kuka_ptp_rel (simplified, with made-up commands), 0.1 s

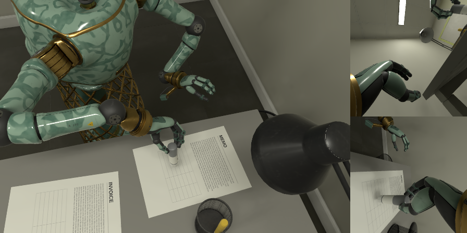R joints 126 65 57 122 -95 -39 -20, 425 -168 866, 47 -16 -87, 33 94 0, 19, tips 13 23 105, 17 55 105, 3 54 105. L joints 58 28 44 103 -64 116 -53, 398 109 759, 96 -8 -26, -26 2 -97, 40, tips 13 -13 104, 18 -65 105, 4 -66 105. Torso joints 553. Camera 602 -443 1505, -29 47 -84, 85 53 0

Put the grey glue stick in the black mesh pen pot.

R: PTP_REL {A1 2.71, A2 -1.39, A3 1.78, A4 -3.02, A5 5.72, A6 -3.07, A7 -3.05}
R: GRIP(4.5)
L: GRIP(39.6)
